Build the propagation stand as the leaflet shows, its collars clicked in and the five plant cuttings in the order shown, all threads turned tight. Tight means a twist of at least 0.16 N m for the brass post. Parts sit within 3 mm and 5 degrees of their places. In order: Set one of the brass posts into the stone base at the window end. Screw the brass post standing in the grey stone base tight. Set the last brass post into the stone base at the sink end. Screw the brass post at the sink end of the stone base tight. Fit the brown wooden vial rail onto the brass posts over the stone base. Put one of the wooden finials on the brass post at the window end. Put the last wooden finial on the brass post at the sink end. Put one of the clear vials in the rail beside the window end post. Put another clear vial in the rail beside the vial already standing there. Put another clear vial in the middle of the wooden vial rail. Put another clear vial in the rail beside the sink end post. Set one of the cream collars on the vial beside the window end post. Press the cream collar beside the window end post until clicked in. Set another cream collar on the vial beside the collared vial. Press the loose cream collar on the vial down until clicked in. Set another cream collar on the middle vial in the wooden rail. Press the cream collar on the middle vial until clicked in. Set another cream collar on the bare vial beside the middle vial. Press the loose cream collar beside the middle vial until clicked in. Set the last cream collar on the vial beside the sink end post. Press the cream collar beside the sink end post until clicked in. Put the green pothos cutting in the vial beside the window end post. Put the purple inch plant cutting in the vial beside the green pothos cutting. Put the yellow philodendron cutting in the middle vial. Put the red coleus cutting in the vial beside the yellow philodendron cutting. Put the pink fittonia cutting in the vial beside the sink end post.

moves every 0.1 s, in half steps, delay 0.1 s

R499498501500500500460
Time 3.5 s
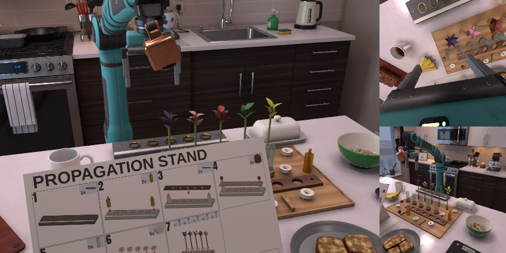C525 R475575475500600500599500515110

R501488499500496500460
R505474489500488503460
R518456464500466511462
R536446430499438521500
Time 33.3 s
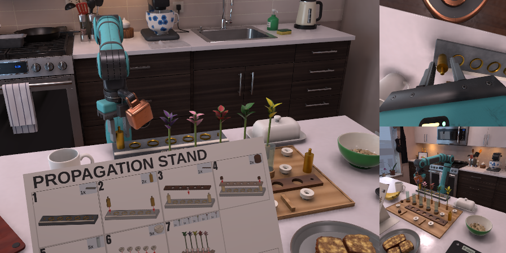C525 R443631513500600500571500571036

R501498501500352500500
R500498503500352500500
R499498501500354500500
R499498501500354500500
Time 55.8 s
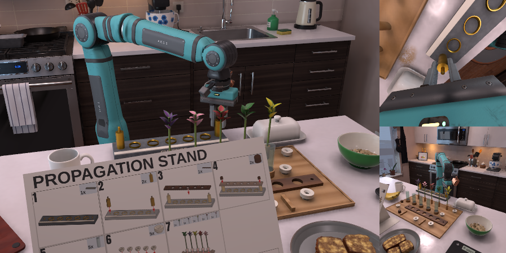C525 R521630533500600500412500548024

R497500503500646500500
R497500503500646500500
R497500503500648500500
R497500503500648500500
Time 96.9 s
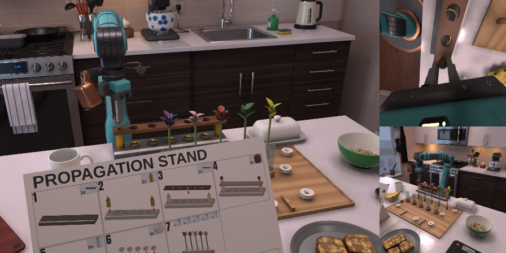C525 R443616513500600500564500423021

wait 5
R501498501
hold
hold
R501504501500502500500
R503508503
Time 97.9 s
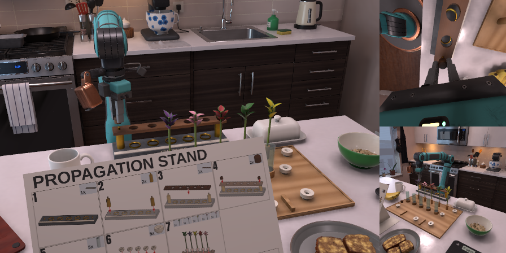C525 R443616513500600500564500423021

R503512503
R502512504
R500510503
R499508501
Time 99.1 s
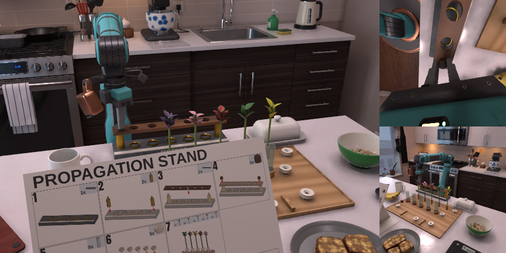C525 R443621513500600500563500422021

hold
R499502501500500500511
hold
hold
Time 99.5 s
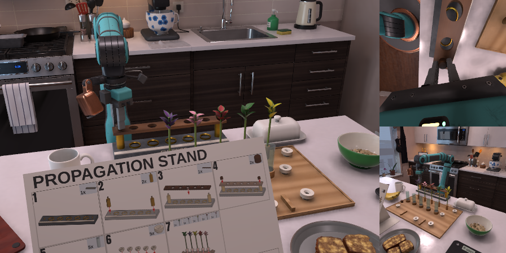C525 R443622513500600500563500422031

hold
R501492501
R501482501
R503460497
R507436490
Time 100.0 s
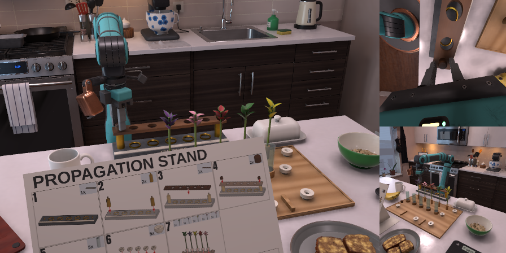C525 R443621513500600500563500422032

R518428467500498500503
R532436434500496500500
R548456400500494500500
R563474373500494500500
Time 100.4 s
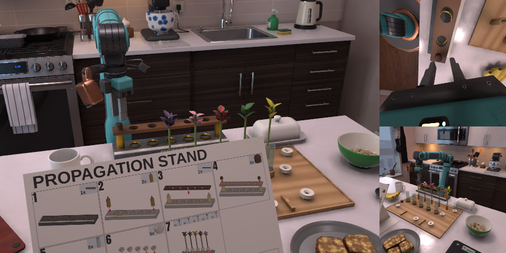C525 R445611509500600500564500423035

R573482357500494500500
R577486350500494500500
R578494345499492499500
R578510345499492499500
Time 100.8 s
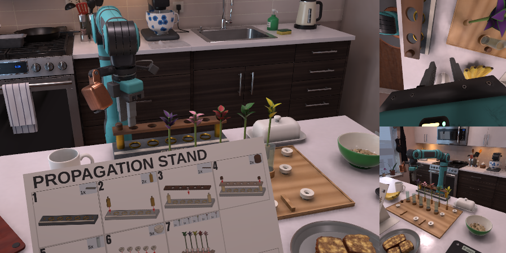C525 R456608487499600500566501425035

R576538348499492499500
R574572352499494499500
R566596370499494499500
R554610394
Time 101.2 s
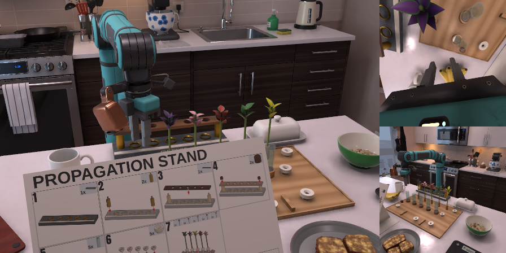C525 R468612462499600500570501428035

R536600427499496499500
R519574460
R508544483
hold
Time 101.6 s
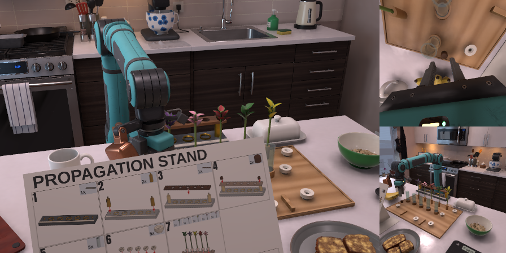C525 R475628448500600500571500430035

hold
hold
hold
R497502503
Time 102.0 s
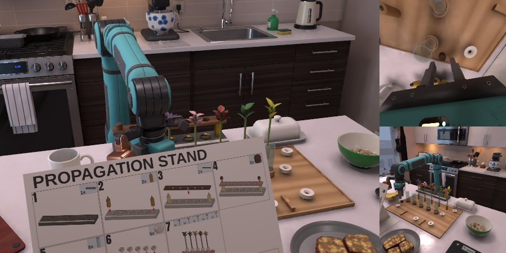C525 R476631447500600500571500430035

R497508503
R496522504
R497534503
R497544503
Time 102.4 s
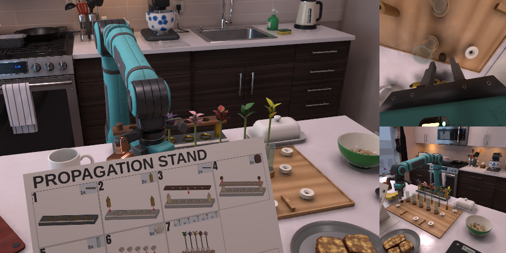C525 R475633447500600500571500430035

R499546501
R500536503
R500524503
R500512503
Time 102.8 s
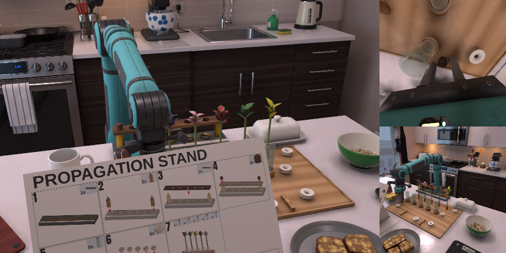C525 R475640447500600500571500430035

R499504501500500500494
hold
R499498501500500500494
hold
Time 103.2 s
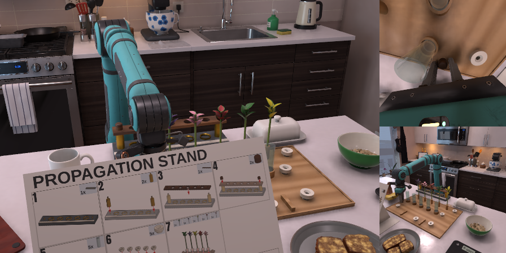C525 R475641447500600500571500430024

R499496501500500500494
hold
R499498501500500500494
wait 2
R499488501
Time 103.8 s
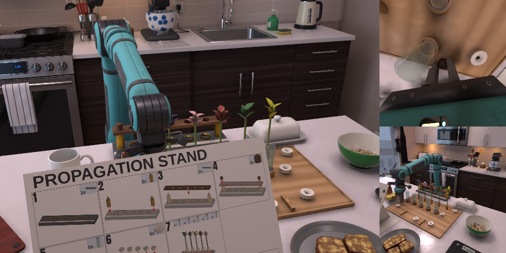C525 R475641447500600500571500430021

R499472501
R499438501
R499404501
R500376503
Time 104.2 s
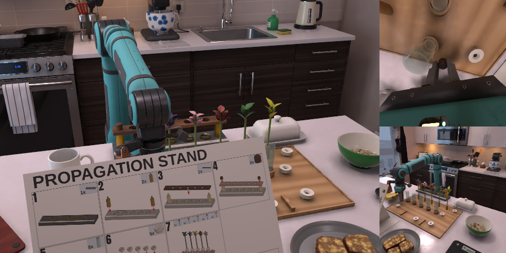C525 R475636447500600500571500430021

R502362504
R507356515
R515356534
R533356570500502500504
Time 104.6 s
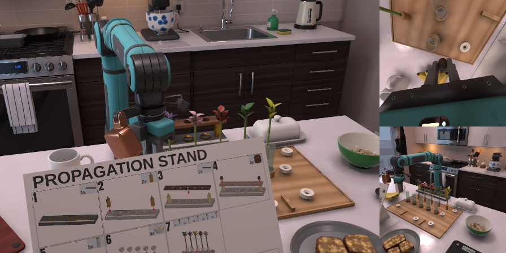C525 R476615448500600500571500430022

R551360603
R568376634500502500504
R577398651501502499500
R580434659503502500500
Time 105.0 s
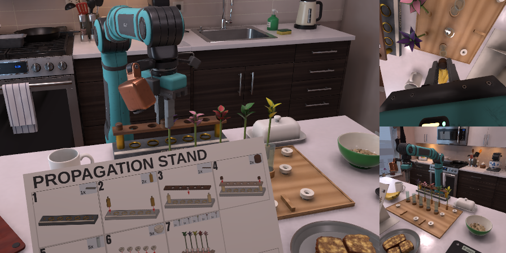C525 R484594464500600499571500429021

R582468664503504500500
R582492664
R583504665501504499500
R583516665
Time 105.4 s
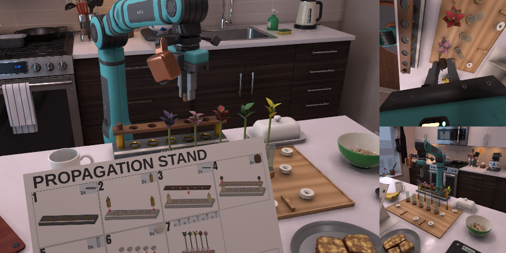C525 R498588489499600500569500428021

R583534665
R583566662501502499500
R579600658
R568624640501504499500
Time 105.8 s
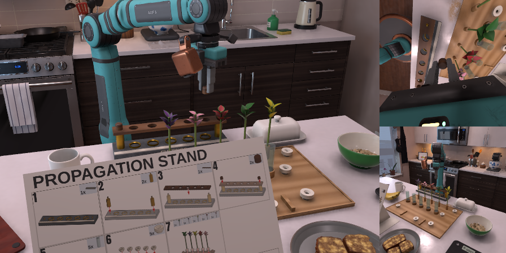C525 R511594514499600499568500427021

R555628613
R536604576
R519572543
R508540521
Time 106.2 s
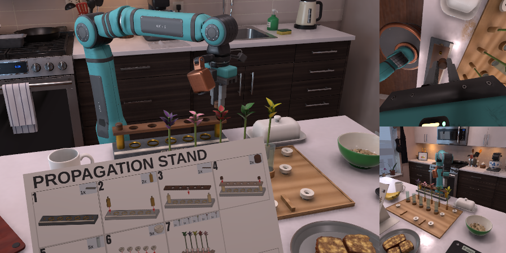C525 R520613531499600499567500426021

hold
hold
hold
R499498501
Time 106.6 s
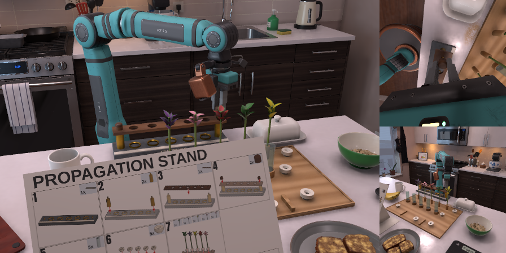C525 R521616533500600500567500426021

hold
R499500501
R499504501
R499508501
R499510501
R499510501
R497508503
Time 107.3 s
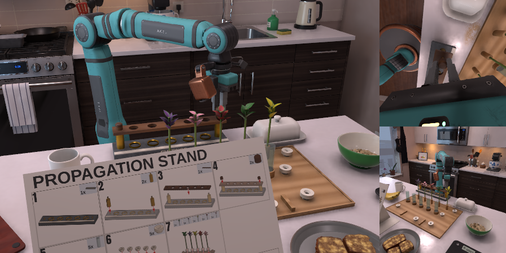C525 R521618533500600500567500426021

R497508503
R497508503
R499510501
R499510501
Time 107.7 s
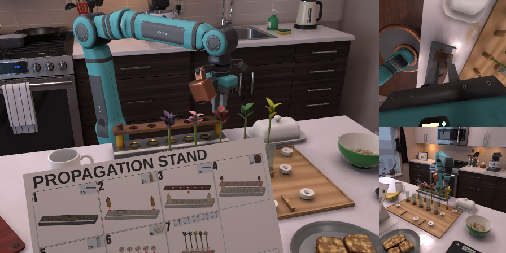C525 R521619533500600500567500426021

R499510501
R499510501
R499508501
hold
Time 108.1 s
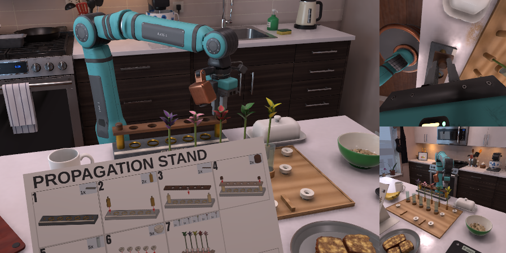C525 R521621533500600500567500426021

hold
R499500501500500500511
hold
hold
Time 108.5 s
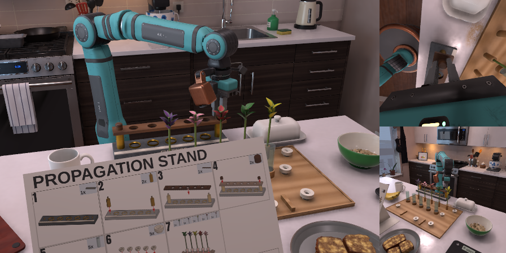C525 R521622533500600500567500426027

hold
R497496503
R497488503
R496472502
R489440497
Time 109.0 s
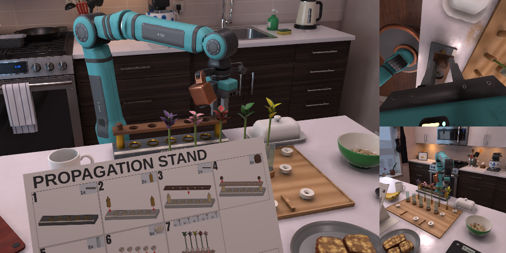C525 R521621533500600500567500426032

R476408491500498500510
R444384472
R414372448
R389368419
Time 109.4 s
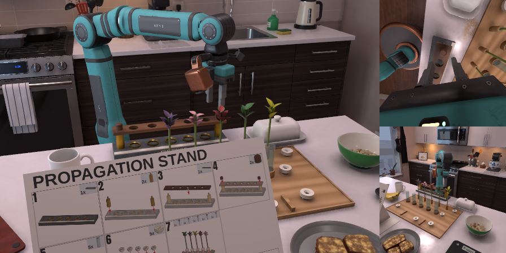C525 R516608530500600500568500426042

R379370395
R378390376500500500500
R385414363
R393450354
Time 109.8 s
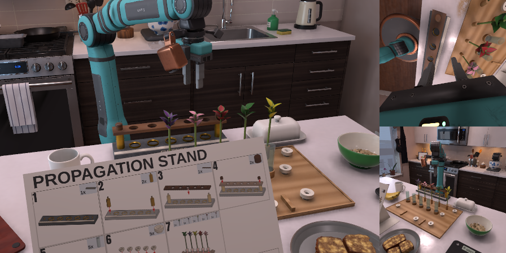C525 R498588514501600501568500427042

R403480347
R415512339
R429538333
R449576330
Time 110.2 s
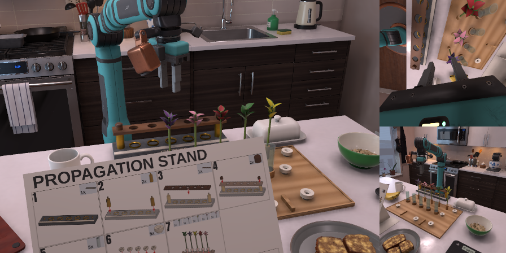C525 R483585490501600501568500427042

R470610334
R494634359
R512636392
R515608435
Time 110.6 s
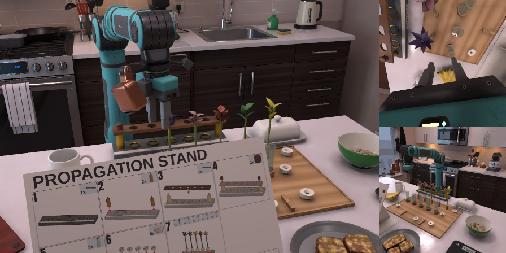C525 R478602465500600501568501427042

R511574469
hold
R500516497
hold
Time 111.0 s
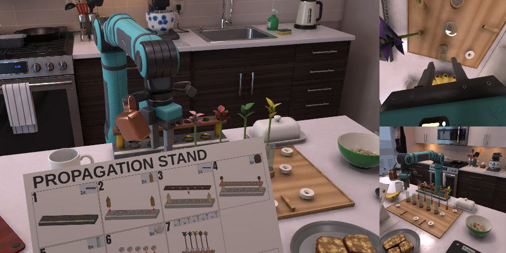C525 R480613459500600501568500427042

hold
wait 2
R500502503500498500500
R500508503
R499524504
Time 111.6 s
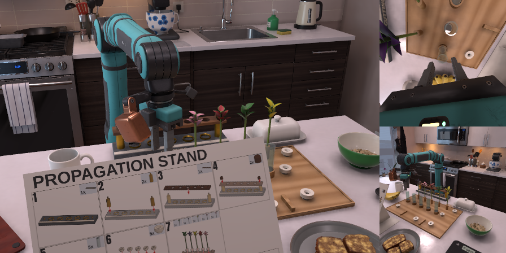C525 R480614458500600500568500427042

R499538504
R497550503
R499552501
R499542501
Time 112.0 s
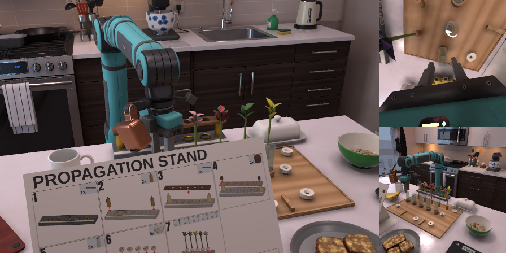C525 R480619459500600500569500427042

R499528501
hold
R499504501500500500497
hold
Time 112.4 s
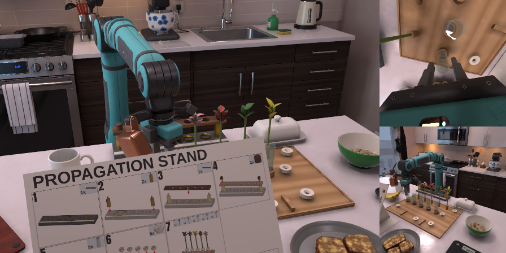C525 R480625459500600500569500427042

R499498501500500500497
hold
R500498503499500499497
hold
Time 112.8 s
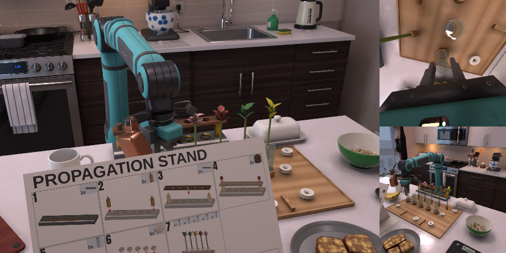C525 R480625459500600501569500427036

R500498503500500500497
hold
R499498501500500500497
hold
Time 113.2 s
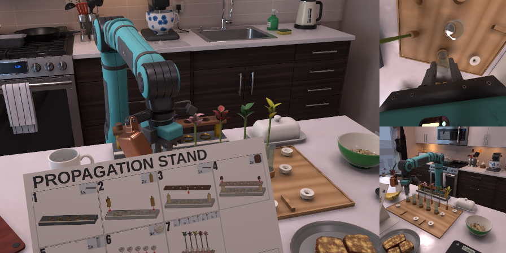C525 R480625459500600500569500427030

R499498501500500500497
hold
R499498501500500500497
R499498501500500500497
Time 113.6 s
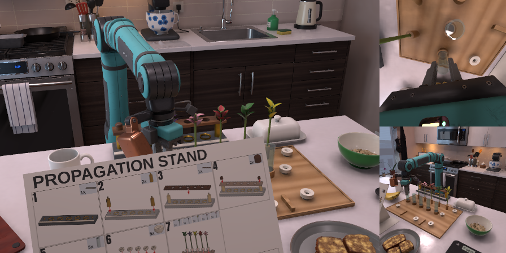C525 R480625459500600501569500427028

R499498501499500499497
R499498501500500500497
R499498501500500500497
R499498501500500500497
R499498501499500501497
R499498501499500501497
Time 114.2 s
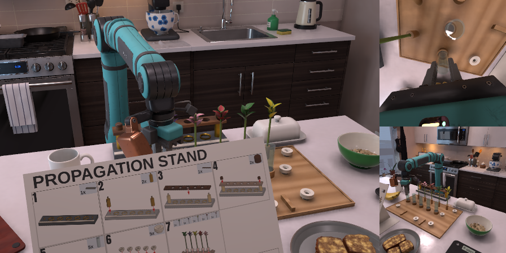C525 R480625459500600501569500427028

R499498501500500500497
R499492501500500500497
R499482501500500500497
R499454501499500499497
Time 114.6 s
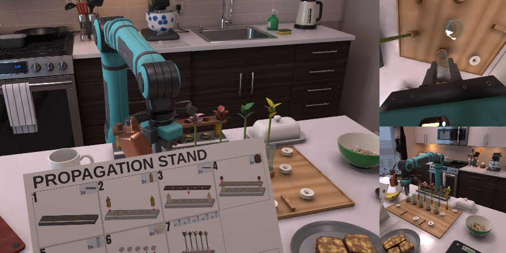C525 R480625458500600500569500427028

R500420503499500499497
R497386503500500500497
R497364503500500500500
R497356506500500500497
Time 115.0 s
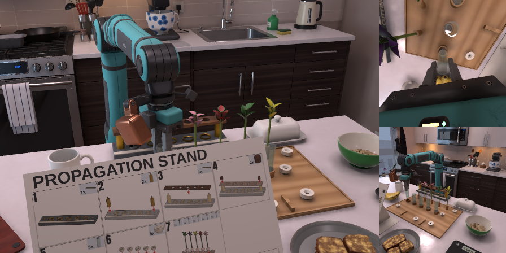C525 R480613459500600500568500427028

R496354510500500500497
R485356530
R470362560
R454372597500502500497
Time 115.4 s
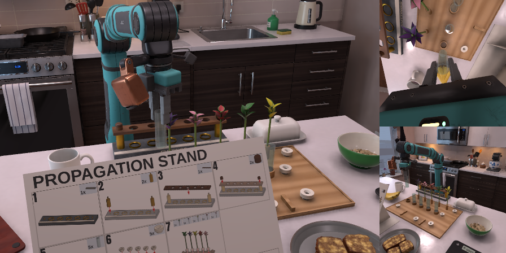C525 R479590461500600500568500427028

R438384632500504500497
R429418653500504500497
R422462663
R421522665503502500497
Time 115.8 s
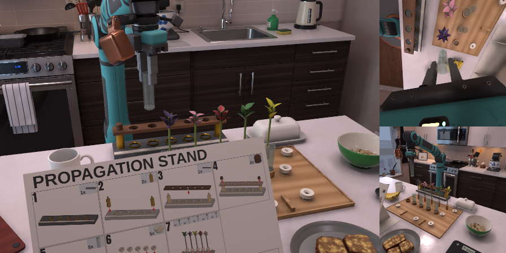C525 R470573481500600499567499426028

R422582663503502500497
R427624652501504501497
R438646632500504500497
R454630597500502500497
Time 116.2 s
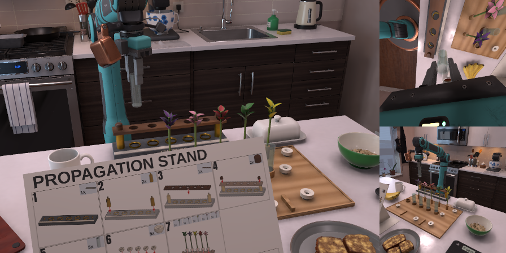C525 R458586506500600500566500425028

R473596560500500500497
R488556530500500500497
R496526513499500501497
R499508504500500500497
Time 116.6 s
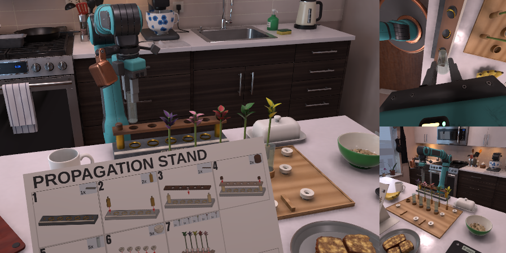C525 R454601516500600500566500425028

R499500501500500500497
R499498501500500500497
R500498503500500500497
R500498503500500500497
R500502503500500500497
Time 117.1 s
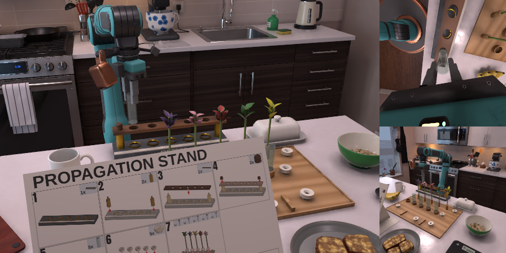C525 R454602516500600500566500425028

R499508501499500501497
R499512501
R500514503
R500514503
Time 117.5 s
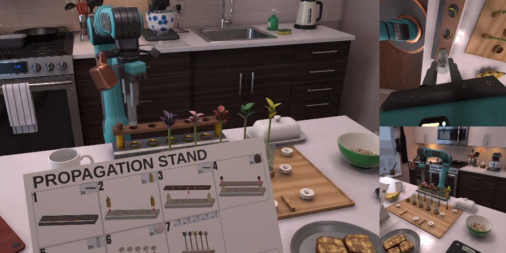C525 R454603516500600500566500425028

R500516503
R499518501
R499522501
R500522503
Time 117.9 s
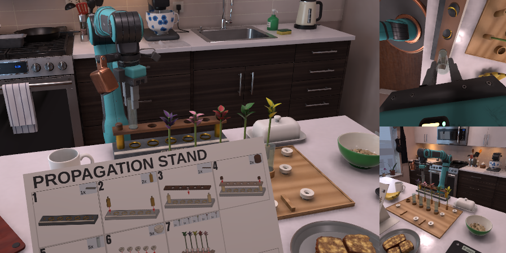C525 R454606516500600500566500425028

R500526503
R500534503
R499542501
R499548501
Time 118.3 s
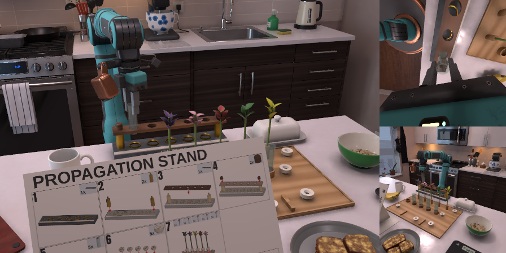C525 R454611516500600500566500425028

R500550503
R500544503
R500536503
R500524503
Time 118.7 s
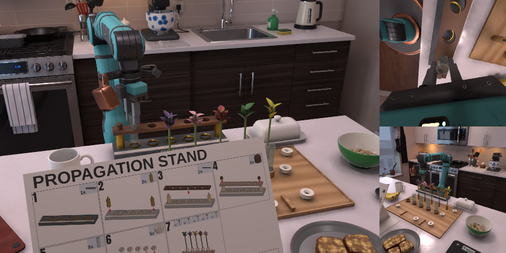C525 R454619516500600500566500425028

R500516503
hold
hold
hold
